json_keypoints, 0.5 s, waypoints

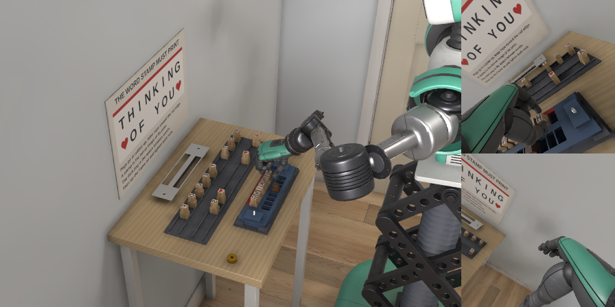R 442 -179 1278, 0 0 -100, 100 0 0, 96, tips 15 -12 123, 21 106 124, 4 106 125, -13 107 122, -28 104 102. L 445 176 887, 10 -1 -99, -99 -1 -10, 11, tips 15 -29 124, 15 -65 125, 7 -44 70, -10 -42 63, -22 -40 56. Base. Camera 45 1426 1939, 30 -74 -60, -92 -38 0
{"right": {"points": [441.6, -179.0, 1397.7, 383.6, -178.9, 1277.6, 499.6, -178.8, 1277.7], "thumb": [15.0, -12.0, 123.1], "index": [21.1, 105.6, 124.2], "middle": [4.0, 106.3, 125.3], "ring": [-12.5, 106.7, 121.6], "little": [-28.1, 104.4, 102.2]}, "left": {"points": [433.1, 177.6, 1006.3, 430.2, 176.3, 885.4, 460.7, 176.6, 888.5], "thumb": [14.9, -29.2, 124.3], "index": [14.9, -65.2, 125.5], "middle": [6.6, -44.5, 70.1], "ring": [-10.0, -41.6, 62.7], "little": [-21.9, -40.0, 56.0]}, "base": [0.0, 0.0, 0.000]}

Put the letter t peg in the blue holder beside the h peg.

{"left": {"points": [462.6, 164.2, 1038.6, 461.3, 163.4, 917.6, 492.0, 163.7, 921.2], "thumb": [15.0, -28.7, 124.2], "index": [14.8, -64.9, 125.0], "middle": [6.1, -44.4, 72.8], "ring": [-10.0, -40.6, 65.3], "little": [-21.8, -39.8, 59.4]}, "base": [-0.2, 0.0, 0.000]}
